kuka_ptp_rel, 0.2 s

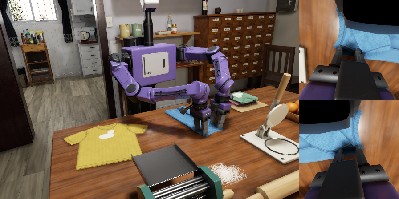R joints 63 7 129 58 13 120 88, 613 -47 20, -1 13 -99, 100 -2 -2, 40. L joints 96 11 63 57 -40 -81 -29, 613 55 20, -3 -13 -99, -100 2 2, 40. Torso joints 642. Base. Camera 1282 -696 531, -82 45 -35, 50 87 -5

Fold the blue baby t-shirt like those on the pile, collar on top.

R: PTP_REL {A1 0.06, A2 -0.16, A3 0.02, A4 -0.44, A5 0.05, A6 -0.21, A7 -0.10}
L: PTP_REL {A1 -0.17, A2 -0.20, A3 -0.01, A4 -0.44, A5 0.11, A6 -0.07, A7 -0.19}
L: GRIP(40.0)
